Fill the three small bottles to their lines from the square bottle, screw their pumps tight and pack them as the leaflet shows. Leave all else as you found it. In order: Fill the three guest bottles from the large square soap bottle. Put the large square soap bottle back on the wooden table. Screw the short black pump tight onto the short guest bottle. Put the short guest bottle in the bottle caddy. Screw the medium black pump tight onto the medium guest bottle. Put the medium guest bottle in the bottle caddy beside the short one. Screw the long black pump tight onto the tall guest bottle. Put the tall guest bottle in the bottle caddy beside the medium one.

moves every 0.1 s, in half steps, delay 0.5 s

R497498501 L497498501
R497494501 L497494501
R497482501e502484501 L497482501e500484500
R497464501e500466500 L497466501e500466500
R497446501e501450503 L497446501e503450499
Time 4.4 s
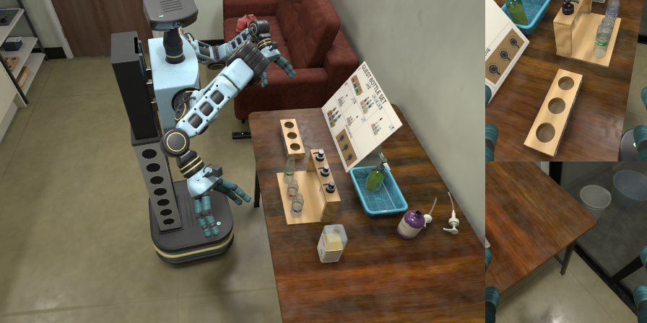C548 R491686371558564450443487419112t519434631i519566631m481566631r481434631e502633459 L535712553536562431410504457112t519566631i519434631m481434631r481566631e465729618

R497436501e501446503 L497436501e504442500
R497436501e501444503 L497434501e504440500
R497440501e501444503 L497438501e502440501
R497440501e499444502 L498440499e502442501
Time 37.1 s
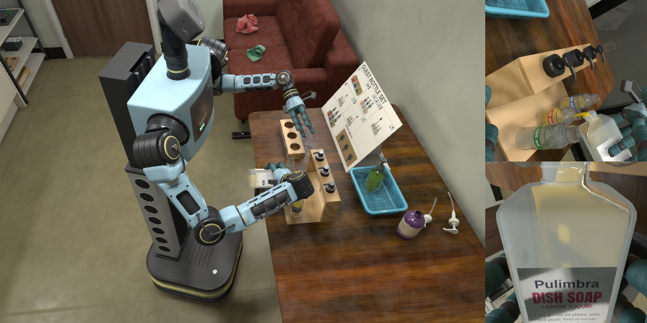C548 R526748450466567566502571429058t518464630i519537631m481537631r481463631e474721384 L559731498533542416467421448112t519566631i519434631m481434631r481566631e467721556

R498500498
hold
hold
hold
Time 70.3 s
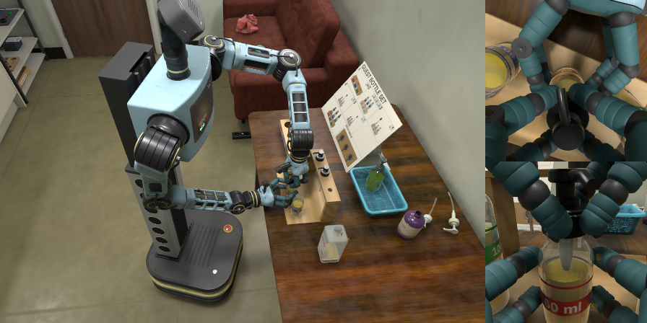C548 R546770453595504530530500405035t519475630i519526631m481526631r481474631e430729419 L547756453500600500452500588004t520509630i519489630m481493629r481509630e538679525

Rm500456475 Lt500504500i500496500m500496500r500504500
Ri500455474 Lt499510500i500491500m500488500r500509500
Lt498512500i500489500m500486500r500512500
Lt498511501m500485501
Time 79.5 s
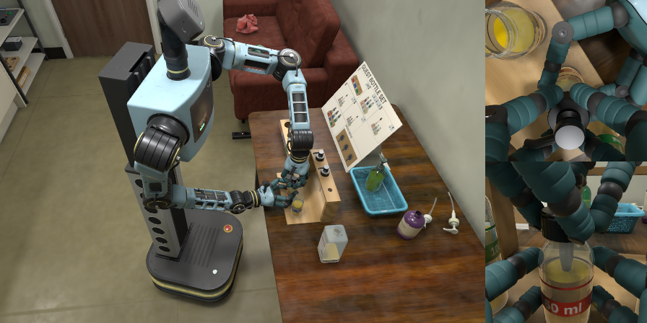C548 R547770453596505529529500404034t518475630i519526631m481526631r481475631e430728419 L548756453500600499414501551004t520510630i519490631m481494630r481511631e538678525

hold
hold
hold
hold
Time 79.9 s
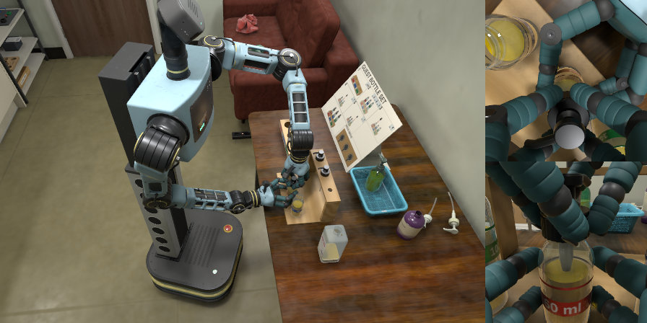C548 R547770453596505529529500404034t518475630i519525631m481526631r481475631e430728419 L548756453500600500421501561004t521510630i519490631m481494630r481510631e538678525

L498498502500508500500
L498498502500514500500
L498498502502522500500
L498498500502526500500
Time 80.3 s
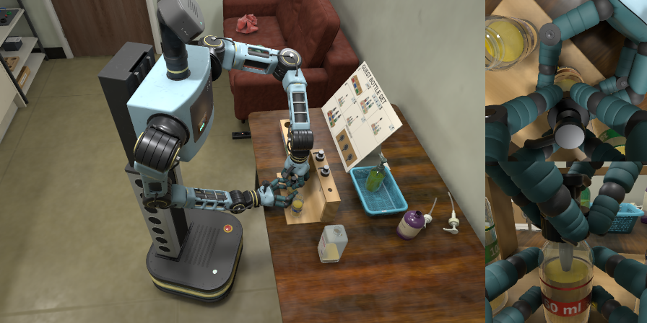C548 R547770453596505529529500404034t518475630i519525631m481526631r481475631e430728420 L548756453500600500421501561005t521510630i519490631m481494630r481510631e538678525

L498498500502524500500
L500498500500518500500
L500498500500512500500
hold
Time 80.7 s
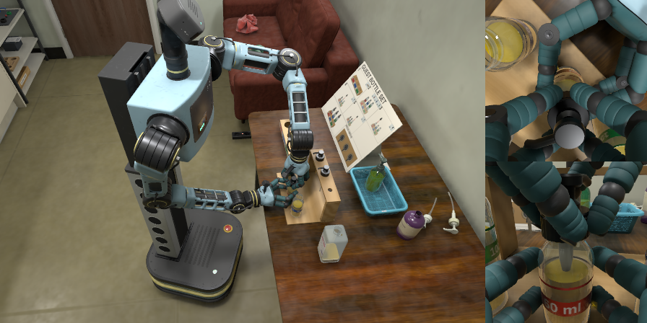C548 R547770453596505529529500404034t518475630i519525631m481525631r481475631e430728420 L548756453500600499423501564005t521510630i519489631m481495630r481510631e538678526

hold
hold
Lm500514492r500483491
hold
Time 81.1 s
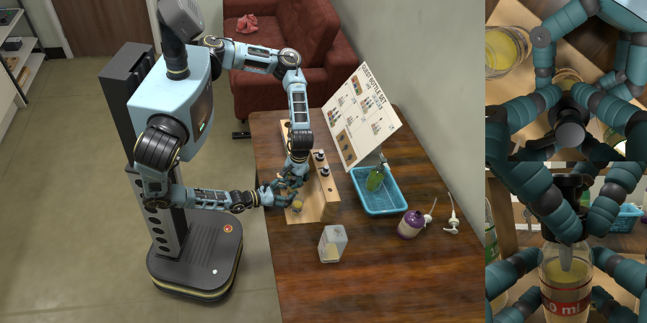C548 R547770453596505529529501404034t518475630i519525631m481525631r481474631e430728420 L548756453500600499431501572005t521511630i519489631m481497629r481507630e538677526

hold
L498498502502510500500
L498498502502518500500
L498498502502522500500
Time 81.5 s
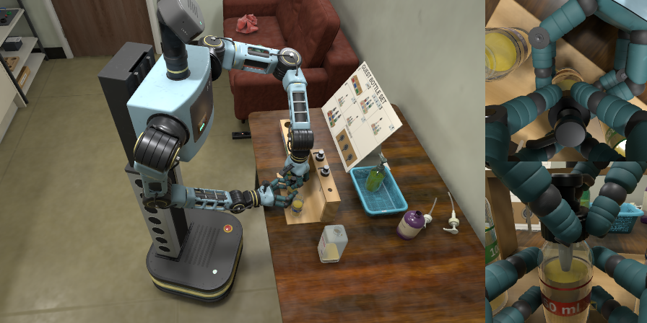C548 R547770453596505528528501404034t518475630i519525631m481525631r481474631e430728420 L548756453500600499431501573005t521511630i519489631m481497629r481507630e538677526

L498498500502522500500
hold
hold
L498498502502506498500t497486493i500523487
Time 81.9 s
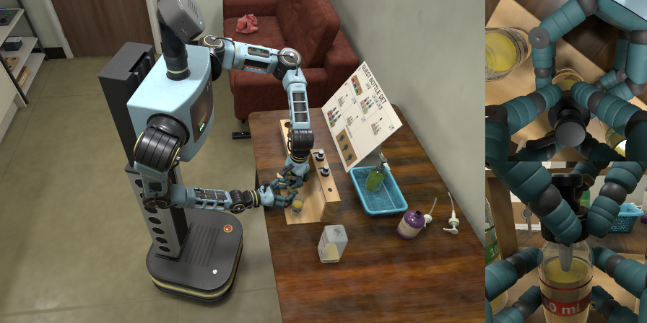C548 R547770453596505528528501404034t518475630i519525631m481525631r481474631e430728420 L548756453500600499433501574005t521511630i519489631m481497629r481507630e538677526

hold
Ri500457475m500457476r500544474
L500498502502504500500
hold
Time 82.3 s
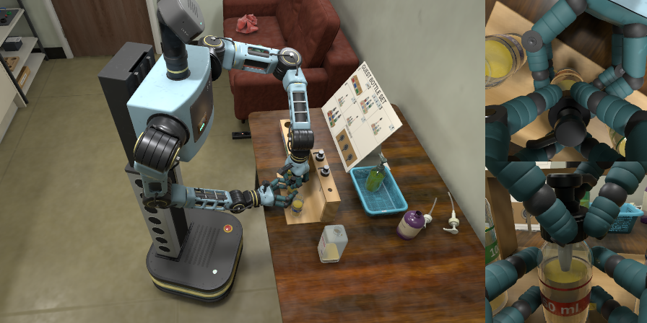C548 R547769453596505528528501404034t518474631i519525630m481525630r481474631e430728420 L548756453500600499440501580005t521511630i519489631m481497628r481507630e538677525

hold
L498498500m501513493
hold
hold
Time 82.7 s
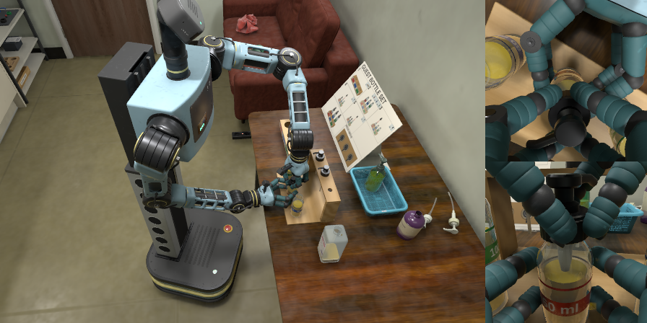C548 R547769453596505528528501404034t518474631i519524630m481525630r481474631e430728420 L548756453500600499440501580005t521511630i519489631m481497628r481507630e538677525

L498498500502500500500t498490496i500517492m500509496r500488495
L498498500502496500500t499497499i500505498m500503499r500497499
L498500502502490500500t500501500i500499500m500499500r500501500
L498500500502486500500t500503500i500497500m500497500r500503500
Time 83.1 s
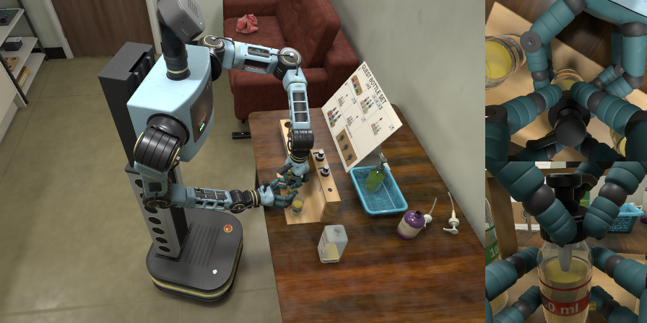C548 R547769453596505528528501404034t518474631i519524630m481525630r481474631e430728420 L548756453500600499440501580005t521511630i519489631m481497628r481507630e538677525

L498502500502482500500t499505500i500495500m500493500r500506500
L498502500500478500500t499502500i500499500r500502500
L498500500500468500500t498509500i500492499m500486501r500510500
L498498500500460500500t498509500i500494500m500486502r500513501
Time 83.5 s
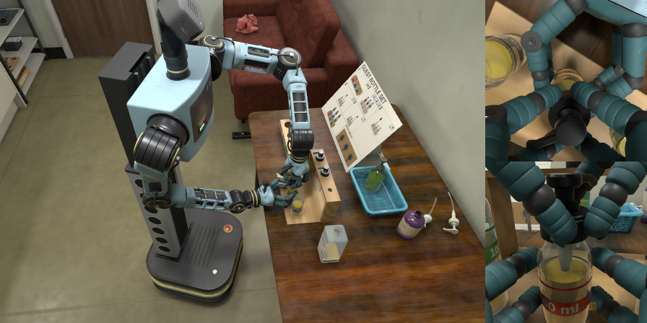C548 R547769453596505528528501404034t518474631i519525630m481525630r481474631e430728420 L548756453500600499438500579007t522511631i519488632m481497629r481508630e538677525

L498498500500462500500t498509500m500490502r500515502
L500498500500468500500t498502500i500498500m500495501r500510501
L500498500500480500500t498498500r500502500
Lt499497500r500498500
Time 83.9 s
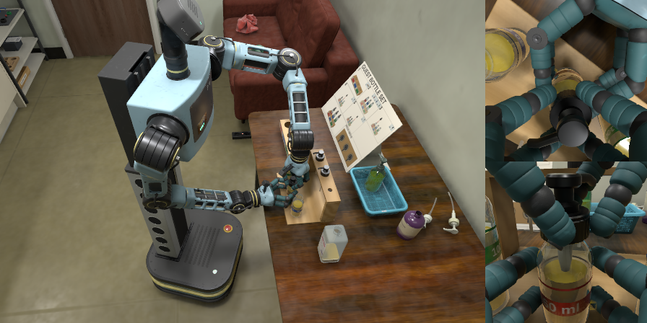C548 R546769453595504529529500404034t518474631i519525630m481525630r481474631e430729419 L548756453500600500430500571015t522515631i519484632m481491629r481511630e538678525

hold
hold
hold
Lr500499500
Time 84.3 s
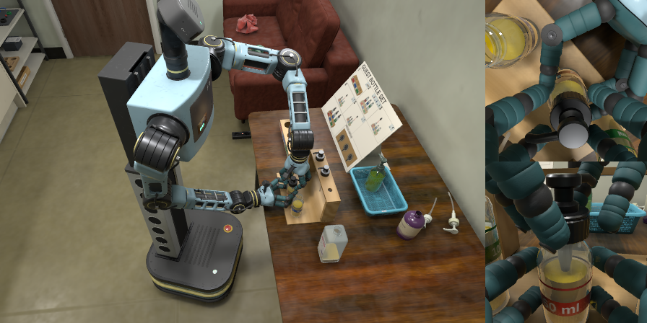C548 R547769453595505530530500405034t518474631i519525630m481525630r481474631e430729419 L548756453500600500417500555029t519524631i519479631m481480631r481524631e538678525

Rt500527489i500460479m500460479r500541477 Lt500496500i500506500m500505500r500495500
Rt500522493i500467486m500467486r500535484 L496500501500506500500
Rt500518494i500472489m500472489r500530487 L493500503500512500500t500495500r500495500
Rt500516496i500475491m500476492r500527490 L493500505500518500500t500501500i500506500m500505500r500495500
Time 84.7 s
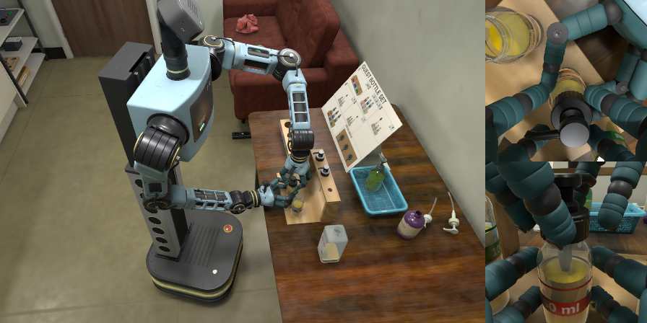C548 R547769453595505530530500405034t518474631i519525630m481525630r481474631e430729419 L548756453500600500415500553026t519521631i519479631m481479631r481522631e538678525

Rt500511498i500482495m500482495r500519494 L493498507500522498500i500506500m500505500r500495500
Rt500504500i500494499m500494499r500507499 L493498507500518500500r500495500
Rt500499500i500501500m500501500r500499500 L493500505500512500500i500501499m500505500r500495500
Rt500498500i500503500m500503500r500497500 L495500503i500501499m500500499r500495500
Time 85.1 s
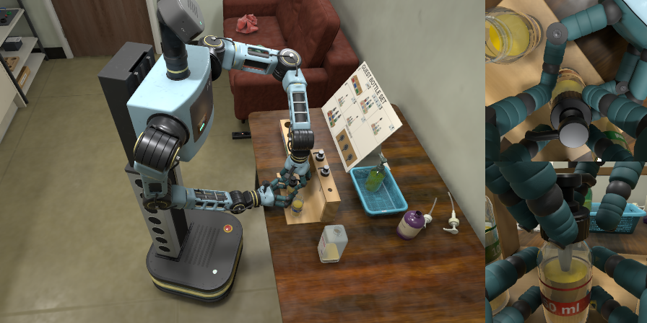C548 R547770453595505530530500405034t519474631i519525631m481525630r481474631e430729419 L547756453500600500416500554019t519518631i519483631m481483631r481518631e538678526

R498500498t500496499i500505500m500505500r500496500 Lm500500499r500495500
R490498496t500491499i500511500m500511500r500490499 L498494500m500499500r500494500
R479496492t500490499r500492500 L498484500r500494499
R458496487t500493500m500507500 L498464502500492500500t500498499i500505498m500503499r500495498
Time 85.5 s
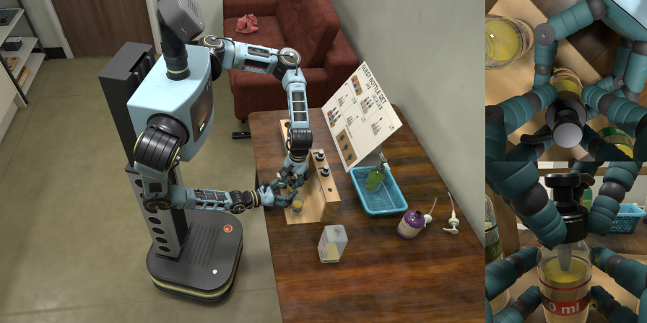C548 R546770453595504530530500405037t519473631i519525631m481526631r481473631e430729419 L547756454500600499422500563019t519520631i519485632m481487631r481513631e538678527

R442494482t500499500m500502500r500498500 L497440504500484500500t500494498i500511496m500509497r500491495e505466509
R434496481 L499414508500466500500t500491497i500517493m500514494r500486492
R436496481 L498394510500450500500t500492497i500516493m500514494r500485492
R454498486 L500382514502434500500t500494498m500510495
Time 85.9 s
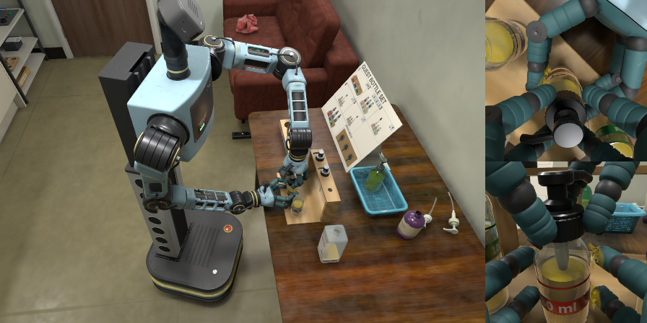C548 R546770453595505530530500405050t519466631i519532631m481533631r481467631e429728418 L546755454500600500423500564019t519520631i519484632m481486631r481510632e538677527

R471498491 L499376520502426500500m500509496
R487498496 L501382533502412500500
L500394547500400500500
L503412567500384502500
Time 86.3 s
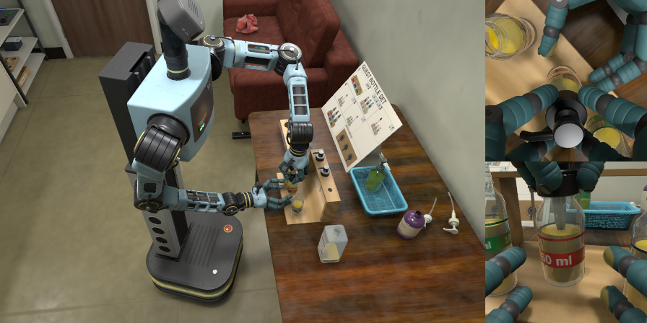C548 R537769450595505530530500405058t519462631i519537631m481537631r481463631e421726416 L546745455500600499416500555012t519515629i519487631m481491630r481508631e538671530

L504428586500372502500
L503446604500362502500
L505462618502358502500e451484599
L505478631502356502500e438492605
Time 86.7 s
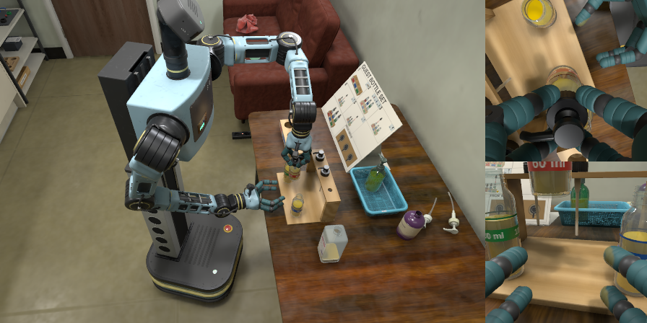C548 R532769449595505530530500405058t519463631i519537631m481537631r481463631e418725415 L547726459501600500401501515011t519515629i519488631m481492629r481508631e538663536

L505488639502356502500e423494611
L505496645502358500500
L504498647502358500500
L504500647502358502500
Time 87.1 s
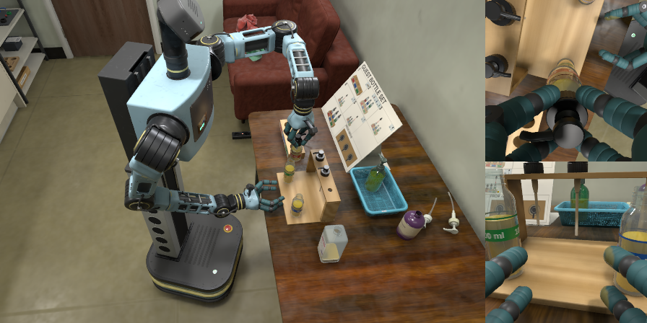C548 R532769449595504530530500405058t519463631i519537631m481537631r481463631e418725415 L548714473500600499416500445011t519515629i519488631m481492629r481508631e532660551

L506500647502356502500
L505504645502358502500
L505510641502362500500
L504528632502370500500
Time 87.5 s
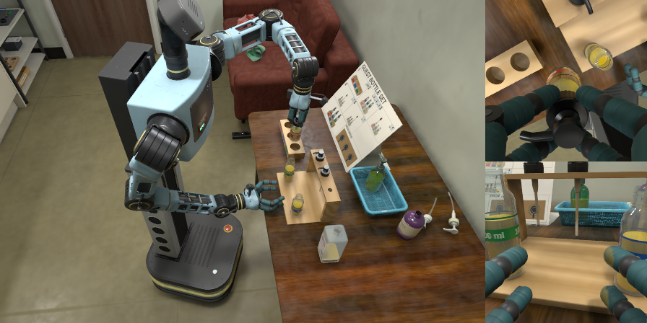C548 R532769449595505530530500405058t519463631i519537631m481537631r481463631e418725415 L549712496501600499482499402011t519515629i519488631m481492629r481508631e518660569

L504544622504378501500
L502562608502392502500
L503572594502406500500
L500578571502432500500
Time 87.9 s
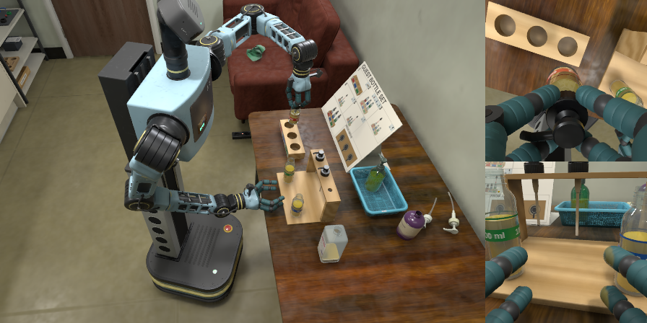C548 R532769449595504530530500405058t519463631i519537631m481537631r481463631e418725415 L551713520500600499558499419011t519515629i519488631m481492629r481508631e501662581

L500578549502456500500
L499576530
L499574518502490498500
L498570512
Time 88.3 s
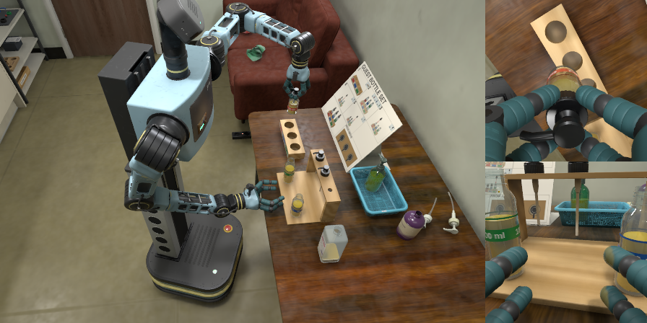C548 R532769449595504530530500405058t519463631i519537631m481537631r481463631e418726415 L552720539500600499596500473011t519515629i519488631m481492629r481508631e490663585

L498564510
L497550508
L497532504i500514494m500508497r500487494
L498516502
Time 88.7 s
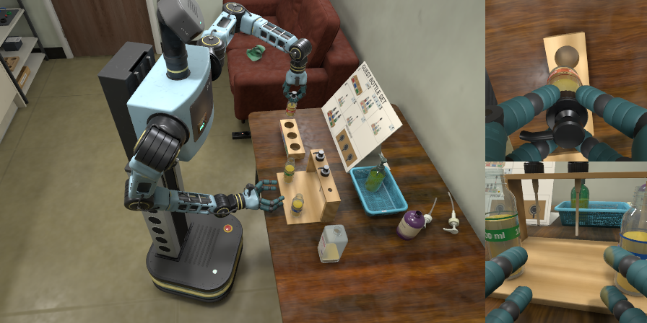C548 R532769449595504530530500405058t519463631i519537631m481537631r481463631e418725415 L552734548499600499600501498011t519515629i519488631m481492629r481508631e488664586

hold
hold
hold
hold
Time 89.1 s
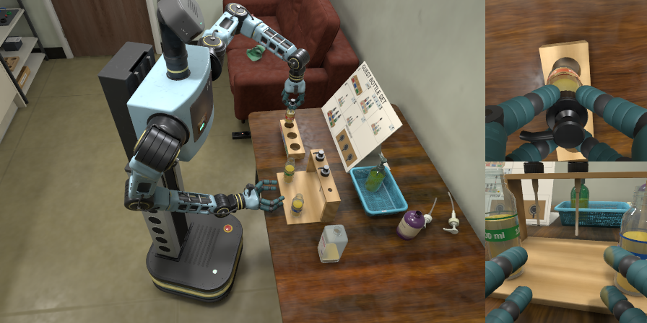C548 R532769449595505530530500405058t519463631i519537631m481537631r481463631e418725415 L552744549500600500600500499011t519515629i519488631m481492629r481508631e490665585

hold
hold
R498498498
hold
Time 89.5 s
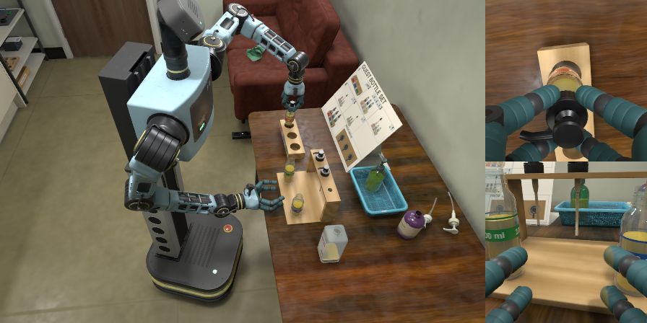C548 R532769449595504530530500405058t519463631i519537631m481537631r481463631e418725415 L552746550500600500600500499011t519515629i519488631m481492630r481508631e490665585

hold
R498500498
hold
hold
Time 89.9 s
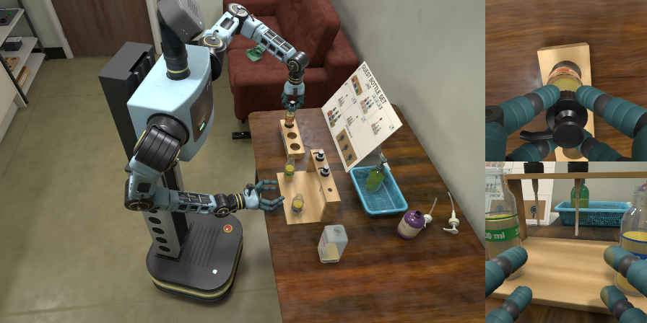C548 R532769449595504530530500405058t519463631i519537631m481537631r481463631e418725415 L552746550500600500600500499011t519515629i519488631m481492630r481508631e490665585

L498500498500498500500
L498502498502494498500
L499506496503488496500
L497508495503486494500
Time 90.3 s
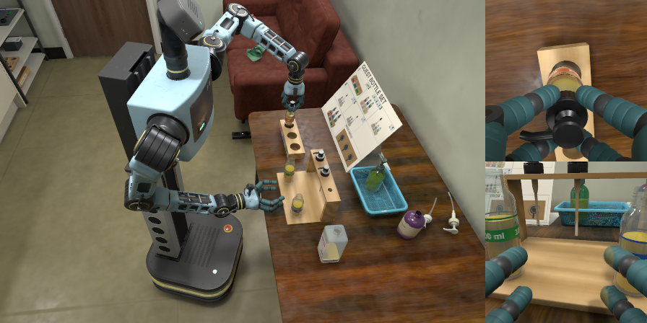C548 R532769449595504530530500405058t519463631i519537631m481537631r481463631e418726415 L552746550500600500600500499011t519515629i519488631m481492630r481508631e490665585

L497512495503488494500
L498514498503490496500
L498520498
L498524498
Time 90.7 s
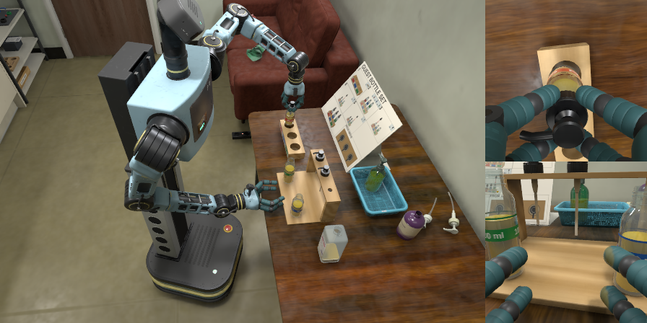C548 R532769448595504530530500405058t519463631i519537631m481537631r481463631e418726415 L552746550500600501600500501011t519515629i519488631m481492630r481508631e490665585

L498530498
L498532500
L498530500
L496526499
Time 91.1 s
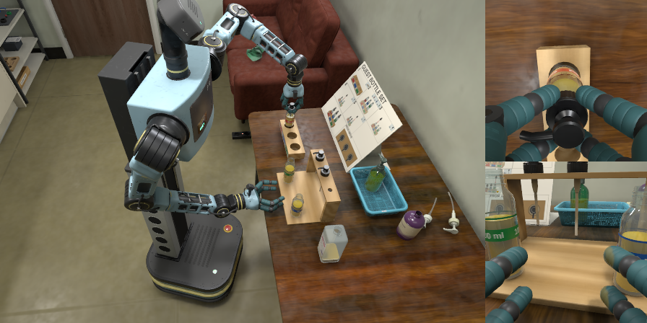C548 R532769448595504530530500405058t519463631i519537631m481537631r481463631e418726415 L552748549503600502600497508011t519515629i519488631m481492630r481508631e491665585

L498516498
L498510498
hold
hold
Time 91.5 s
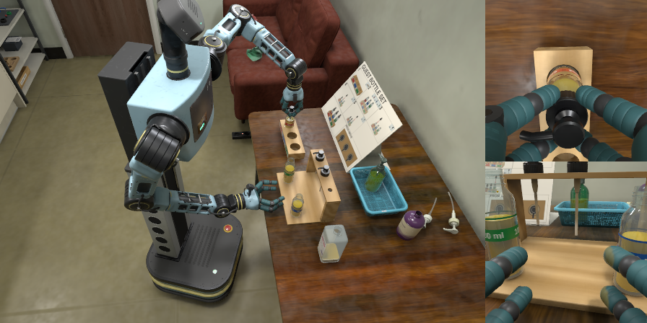C548 R532769448595504530530500405058t519463631i519537631m481537631r481463631e418726415 L552754549503600502600497508011t519515629i519488631m481492630r481508631e492666584

L498500500
L498500500
hold
hold
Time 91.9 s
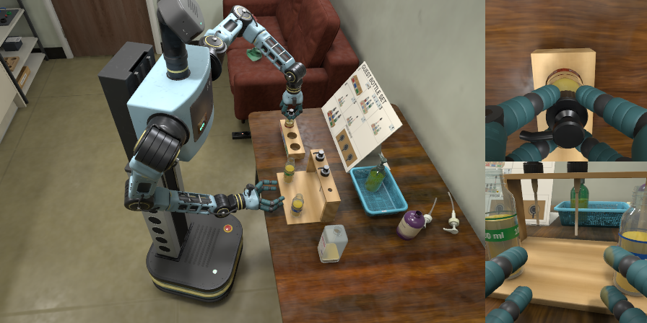C548 R532769448595504530530500405058t519463631i519537631m481537631r481463631e418726415 L552757549503600502600497508011t519515629i519488631m481492630r481508631e493667584

Lt500498499i500508497m500504498r500493497
L498502500t500501500i500500499m500500499r500499500
Lt500502500i500498500m500498500r500502500
Lt500504500i500496500m500496500r500504500
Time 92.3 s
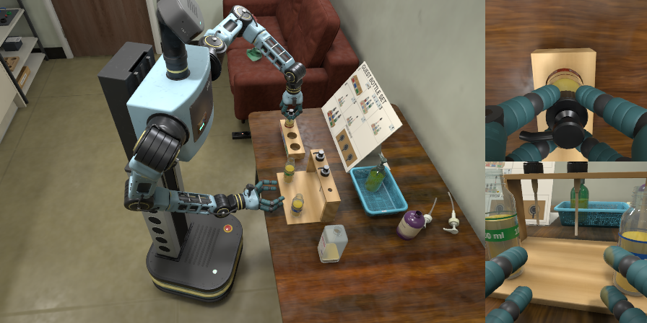C548 R532769448595504530530500405058t519463631i519537631m481537631r481463631e418726415 L552757549503600502600497508011t519515629i519488631m481492630r481508631e493667584

Lt500511501i500488500m500485501r500517500
Lt500513501i500486500m500482501r500520499
Lt500507501m500485501
L498498498t500501501i500496500m500493501r500507500
